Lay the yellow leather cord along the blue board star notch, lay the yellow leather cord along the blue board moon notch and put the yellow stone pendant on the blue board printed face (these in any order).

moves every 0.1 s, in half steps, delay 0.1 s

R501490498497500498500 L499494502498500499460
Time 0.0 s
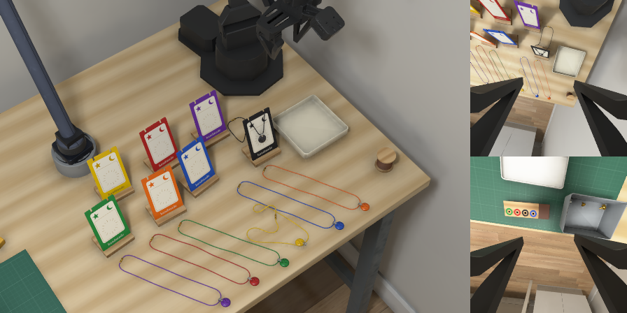C555 R390818356499600501571500570066 L521788519500600501571500570066

L500498496497500498460
L503506488497500498460
L505524468496498495462
L509546447497496493500
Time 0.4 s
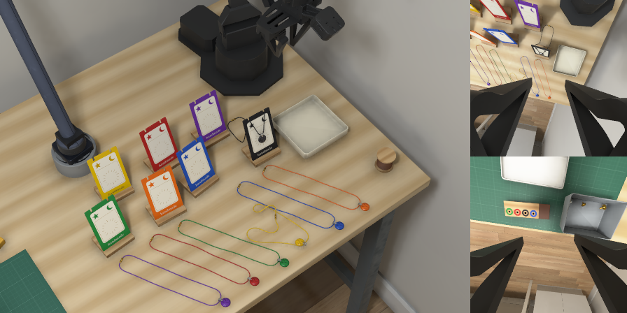C555 R390818356499600501571500570066 L521788518501600499571500571034

L510572422495494492500
L512590402496494491500
L513598389495494490500
L516598379493494489500
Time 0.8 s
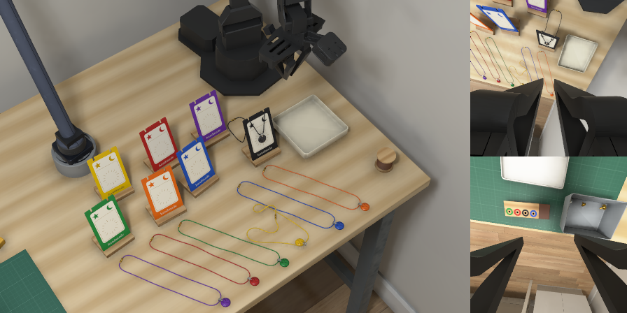C555 R390818356499600501571500570066 L523802503506600497568498574014

L518598376490494489500
L521598375492494490500
L520600377493494489500
L520598377493492489500
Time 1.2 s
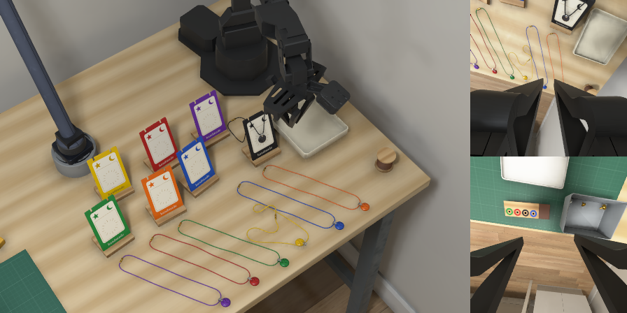C555 R390818356499600501571500570066 L526816487510599495565497576014

L520598377491492488500
L518596376490494489500
L516596379490494489500
L513594389492496490500
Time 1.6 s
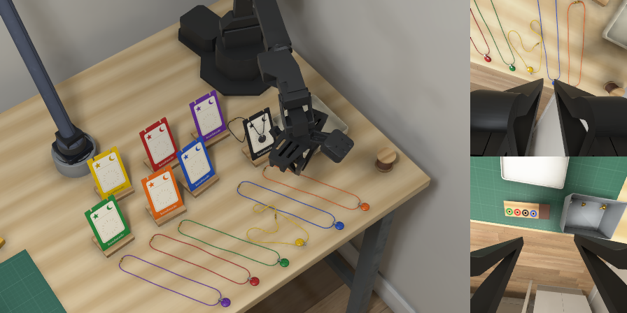C555 R390818356499600501571500570066 L529834467516598493561496579014

L510590401493496491500
L510582417494498494500
L508572432
L505560445
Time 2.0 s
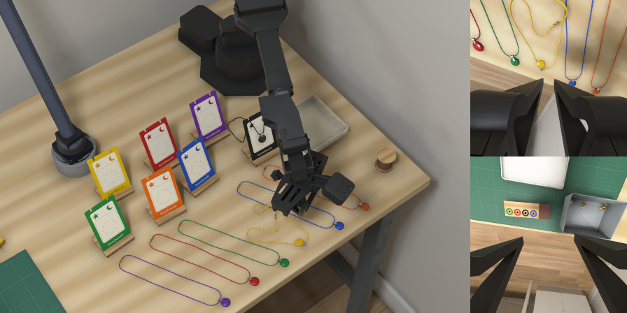C555 R390818356499600501571500570066 L530847457519598492560495580014

L502544457
L501528468
L501512475
hold
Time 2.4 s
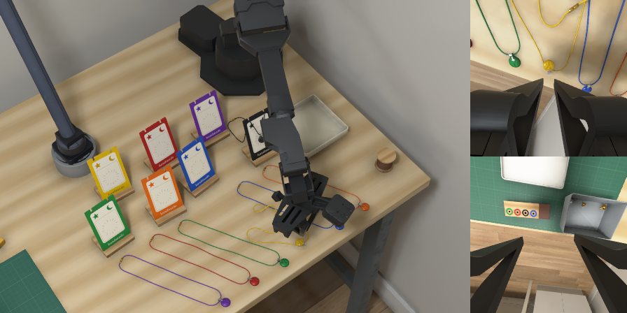C555 R390818356499600501571500570066 L531855453519598493559495580014

hold
L500488488
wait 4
L505494491496496500500
L510504492497490498500
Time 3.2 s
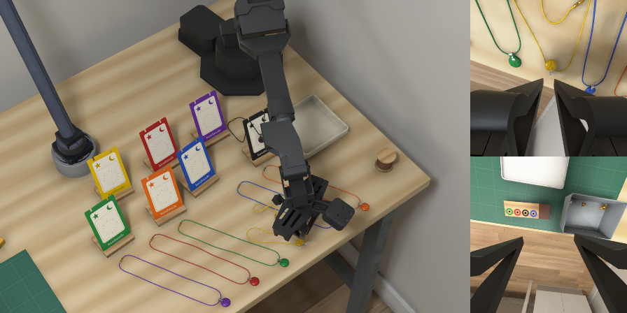C555 R390818356499600501571500570066 L531856452519598492559495580014

L514516492497484498500
L517526491497482498500
L515526490
L512524491497492498500
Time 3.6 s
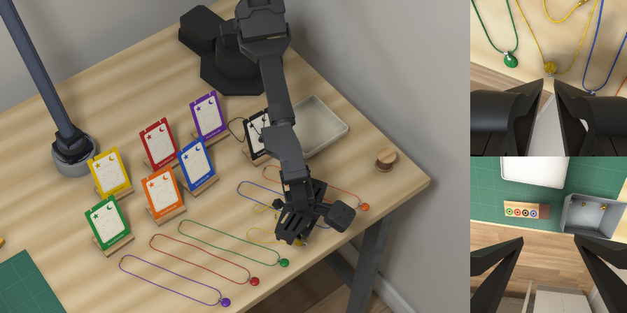C555 R390818356499600500571500570066 L532860452519598494553494585014

L511516490
L508508491
L507502492
hold
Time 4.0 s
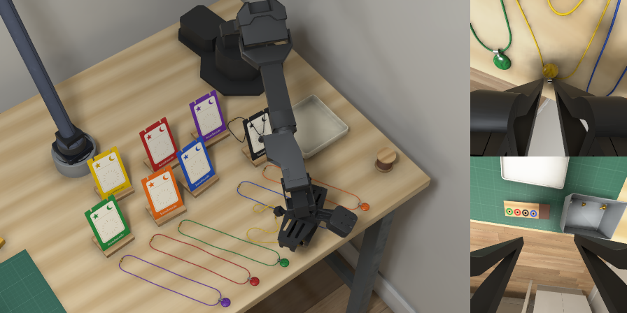C555 R390818356499600500571500570066 L532864452520598495551494586014

hold
L507490492496498500486
hold
hold
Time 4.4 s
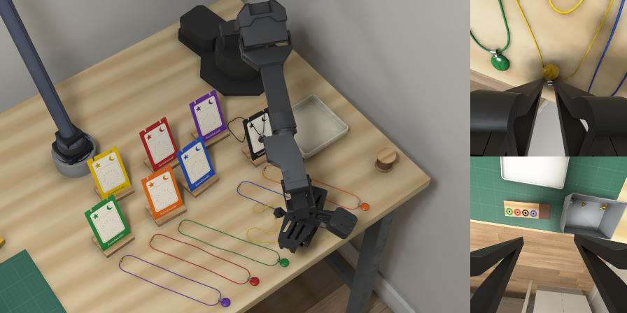C555 R390818356499600500571500570066 L533865452520598495551494586005

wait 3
L506462490492500498500
L505438487489500498500
L498420487489506498500
L491404488491512499500
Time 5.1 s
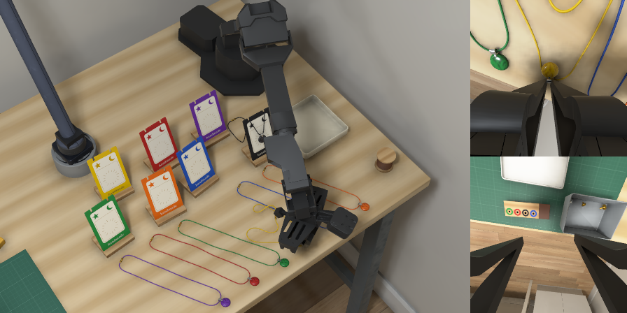C555 R390818356499600500571500570066 L533865452520598495551494585004

L482398491491520499500
L471402494493530500500
L463412496495540501500
L457424502496546502500
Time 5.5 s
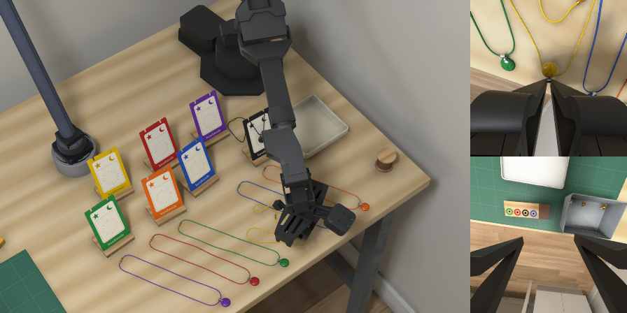C555 R390818356499600500571500570066 L530858452518598495561493579004

L455434505498548503500
L452438506500550504500
L451440508500550504500
L451440508500550504500
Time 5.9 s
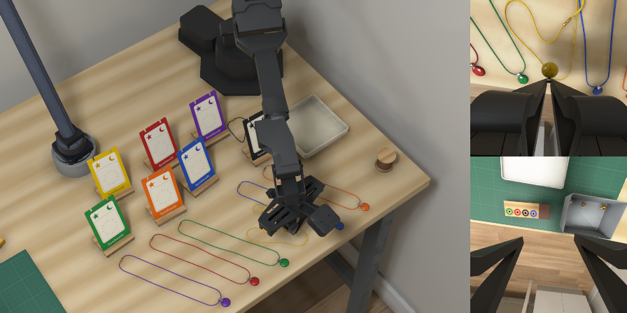C555 R390818356499600500571500570066 L524855454514599495580492560004

L451440508499550506500
L451440508499550506500
L450442510500550504500
L451446512500550504500
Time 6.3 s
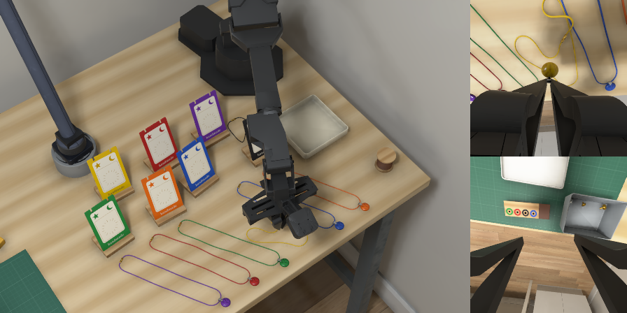C555 R390818356499600500571500570066 L517853456509600497593493535004

L450452514499552502500
L450460514499552502500
L452468511498552499500
L451478508498550499500
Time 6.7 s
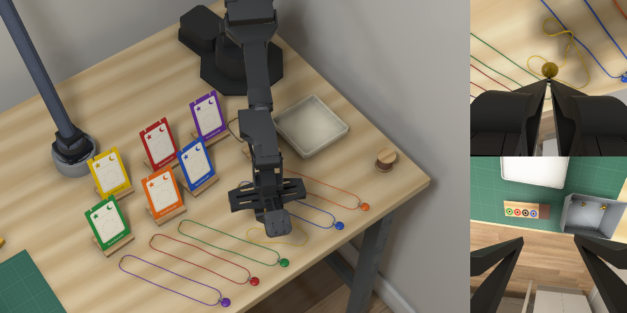C555 R390818356499600500571500570066 L510853459506600499599494508004

L450496510503550499500
L449512511505550499500
L449516516508552498500
L449520516508552498500
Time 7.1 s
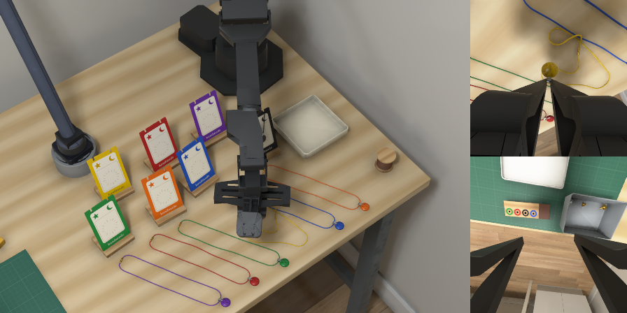C555 R390818356499600500571500570066 L502855461506600502598494481004

L449520519510552499500
L450520517510552499500
L453516516507548500500
L457514516507542500500
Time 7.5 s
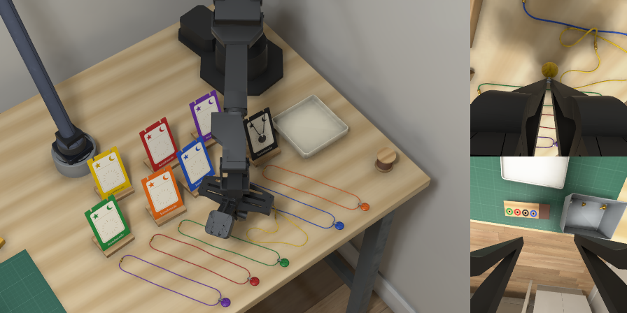C555 R390818356499600500571500570066 L495859464508599506589495454004

L467510513505532499500
L475508506503524499500
L485504502
hold
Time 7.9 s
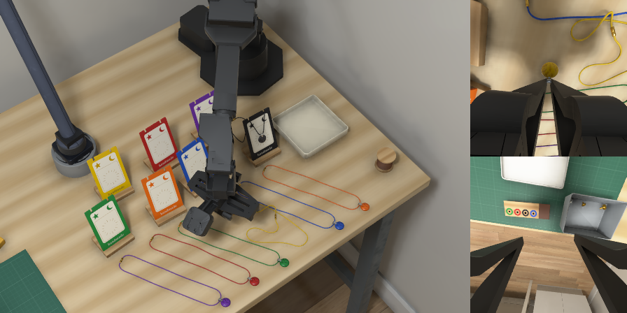C555 R390818356499600500571500570066 L490861466510599508579497439004

L496498500
hold
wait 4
L498502499
L498508499500502500500
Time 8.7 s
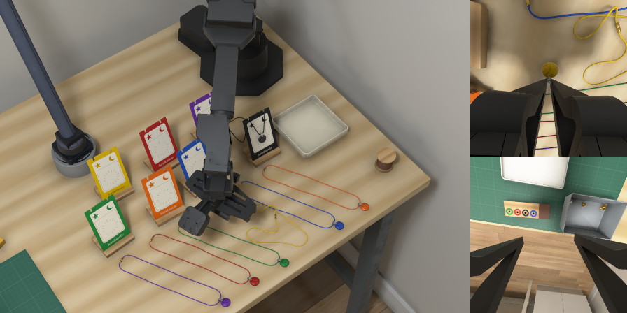C555 R390818356499600500571500570066 L490861466510599508578497438004

L497516501
L499524502
L499522502500502500500
L498518499500502500510
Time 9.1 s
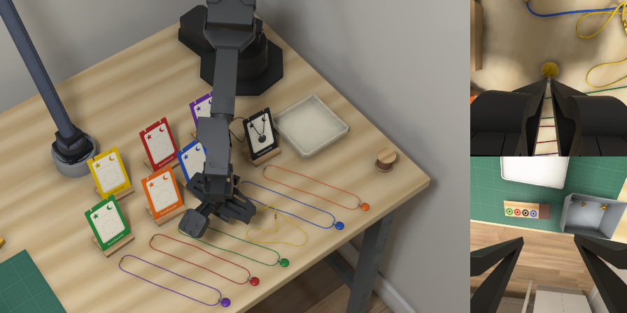C555 R390818356499600500571500570066 L490865467510599509578498438004

hold
hold
L502502497
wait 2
L501470491493502500500
L500442488490500501503
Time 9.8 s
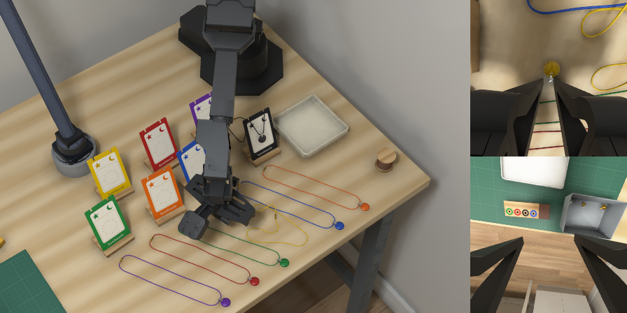C555 R390818356499600500571500570066 L489866467510599509578498437014

L507422488488496500500
L521406489486488501500
L539400489480478502500
L559408491479470504500
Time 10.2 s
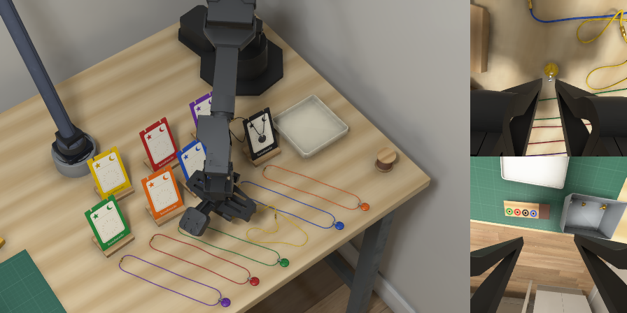C555 R390818356499600500571500570066 L492859467509599508582497442017

L575420496478462505500
L585438502481458505500
L588468504485456502500
L589498507490456501500
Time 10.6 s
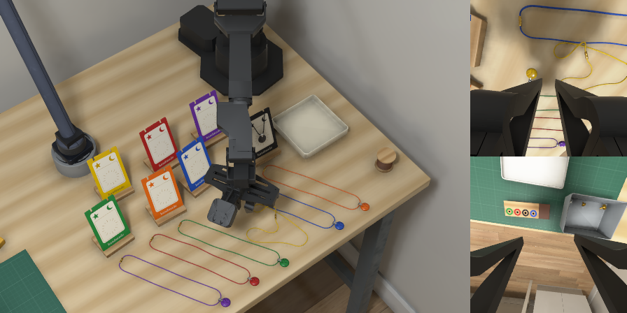C555 R390818356499600500571500570066 L503855468506600505591496458017

L583510505493460500500
L572512504493464500500
L555510502496472500500
L538510502497480501500
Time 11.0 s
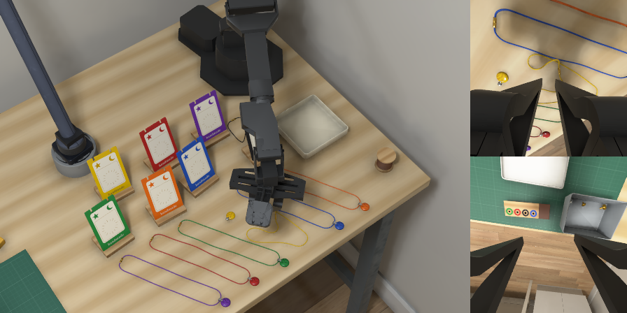C555 R390818356499600500571500570066 L514858469505600503597495477017

L523506500498488499500
hold
hold
hold
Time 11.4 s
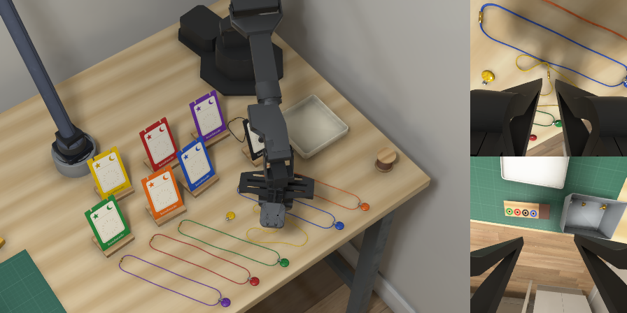C555 R390818356499600500571500570066 L517859469505600504598495482017

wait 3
L503502499497494501497
L503510499497490501500
L503520499497486501500
L503526499497484501500
L501528498497486501500
